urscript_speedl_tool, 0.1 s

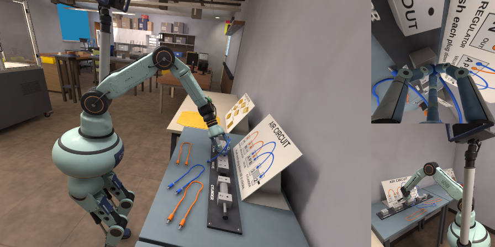R 250 498 794, 43 75 -51, 55 -66 -51, 8, tips 0 -9 144, 12 6 146, -12 6 146. Base. Camera 572, 4 41 91, 100 -10 0

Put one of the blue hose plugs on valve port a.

speedl(in_tool([0.000, 0.005, -0.008, 0.00, 0.00, 0.00]), a=5)
rq_move(255)
set_thumb([0.000, 0.000, 0.000])
set_index([0.029, 0.010, 0.014])
set_middle([-0.041, 0.000, 0.015])
set_base([0.000, 0.000, 0.00])
